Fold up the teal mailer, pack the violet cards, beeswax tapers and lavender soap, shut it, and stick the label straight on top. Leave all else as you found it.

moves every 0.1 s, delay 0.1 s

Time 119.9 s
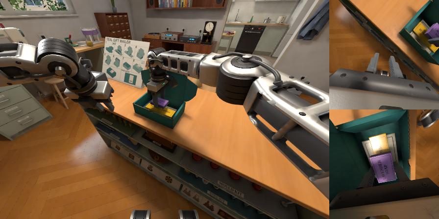C542 R495591359500600499451500413051e542530304 L446573329500594534600500500030e385520272 E500542

R501517501
R500508500
hold
R500500500
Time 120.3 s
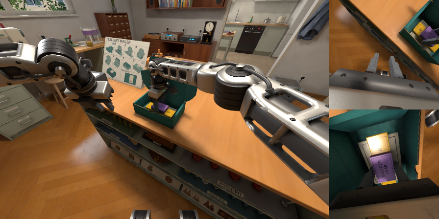C542 R495598359500600500451500413051e541534304 L446573329500594534600500500030e385520272 E500542

hold
R500500500500500500517
hold
hold
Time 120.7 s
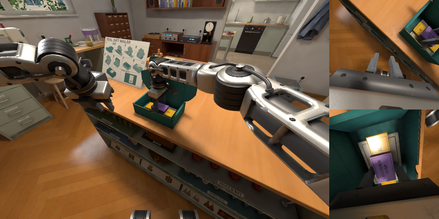C542 R495598359500600500451500413067e541534304 L446573329500594534600500500030e385520272 E500542

hold
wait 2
R500481500 L501501505493485491500
R500463498500499500500 L502501510486471482500e504500506
R498459489501491499500 L502500512483467480500e505500507
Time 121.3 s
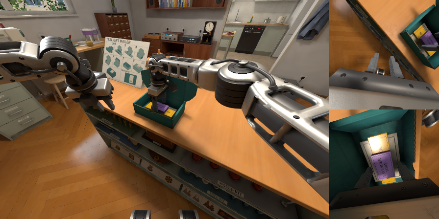C542 R495592359500600500451500413068e542533305 L447573330504596527598491516030e386521273 E500542

R497466479502482496500 L503500512483467480500
R501476474503470494500 L504500513484466480500
R504486472503460492500 L504500513484466480500
R506491472503455491500e519480497 L504499514483467480500
